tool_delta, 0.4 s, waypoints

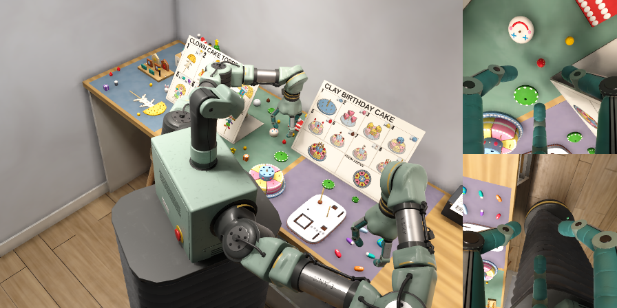R 386 907 649, 0 100 0, -87 0 -49, 53, tips 0 -35 147, 30 17 147, -30 18 146. L 268 1154 1391, 0 100 -1, 77 1 64, 62, tips 0 39 147, 34 -20 146, -33 -20 146. Base. Camera 2018, 3 68 73, 100 -4 0

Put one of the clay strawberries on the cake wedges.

R500500500500500500499t500500500i500500500m500500500 L500502514500500500483t500490500i492505500m509505500 B500499500
